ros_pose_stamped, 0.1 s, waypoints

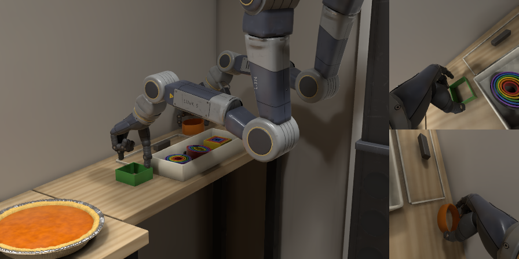R 586 -232 30, 22 -27 -94, 78 63 0, 44, tips 15 6 125, 15 86 125, 7 44 71, -10 40 64, -21 39 57. L 476 175 57, 0 0 -100, -100 5 0, 50, tips 15 -2 124, 15 -92 125, 6 -44 74, -10 -40 66, -21 -39 60. Base. Camera -519 1290 611, 56 -77 -31, -81 -58 -1
right_pose: {position: {x: 0.5859, y: -0.2316, z: 0.0302}, orientation: {x: 0.424, y: 0.889, z: -0.075, w: 0.157}}
right_gripper: {position: 0.0437}
right_thumb: {thumb_x: 0.0148, thumb_y: 0.0059, thumb_z: 0.1246}
right_index: {index_x: 0.0152, index_y: 0.0858, index_z: 0.1255}
right_middle: {middle_x: 0.0065, middle_y: 0.0436, middle_z: 0.0713}
right_ring: {ring_x: -0.0098, ring_y: 0.0405, ring_z: 0.0637}
right_little: {little_x: -0.0208, little_y: 0.0388, little_z: 0.0572}
left_pose: {position: {x: 0.4763, y: 0.1755, z: 0.0566}, orientation: {x: 0.689, y: -0.724, z: 0.000, w: 0.002}}
left_gripper: {position: 0.0504}
left_thumb: {thumb_x: 0.0147, thumb_y: -0.0022, thumb_z: 0.1244}
left_index: {index_x: 0.0147, index_y: -0.0915, index_z: 0.1254}
left_middle: {middle_x: 0.0065, middle_y: -0.0437, middle_z: 0.0743}
left_ring: {ring_x: -0.0099, ring_y: -0.0403, ring_z: 0.0656}
left_little: {little_x: -0.0211, little_y: -0.0390, little_z: 0.0596}
base: {forward: 0.0000, left: 0.0000, turn_left: 0.000}

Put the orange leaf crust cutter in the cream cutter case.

right_pose: {position: {x: 0.5839, y: -0.2297, z: 0.0790}, orientation: {x: 0.424, y: 0.889, z: -0.074, w: 0.157}}
right_gripper: {position: 0.0299}
right_thumb: {thumb_x: 0.0159, thumb_y: 0.0178, thumb_z: 0.1245}
right_index: {index_x: 0.0162, index_y: 0.0738, index_z: 0.1254}
right_middle: {middle_x: 0.0066, middle_y: 0.0436, middle_z: 0.0663}
right_ring: {ring_x: -0.0097, ring_y: 0.0404, ring_z: 0.0588}
right_little: {little_x: -0.0205, little_y: 0.0391, little_z: 0.0534}
left_pose: {position: {x: 0.4758, y: 0.1755, z: 0.0573}, orientation: {x: 0.689, y: -0.724, z: 0.000, w: 0.002}}
left_gripper: {position: 0.0508}
left_thumb: {thumb_x: 0.0148, thumb_y: -0.0019, thumb_z: 0.1244}
left_index: {index_x: 0.0147, index_y: -0.0917, index_z: 0.1254}
left_middle: {middle_x: 0.0065, middle_y: -0.0437, middle_z: 0.0744}
left_ring: {ring_x: -0.0100, ring_y: -0.0404, ring_z: 0.0653}
left_little: {little_x: -0.0216, little_y: -0.0399, little_z: 0.0587}
base: {forward: -0.0008, left: -0.0002, turn_left: 0.000}
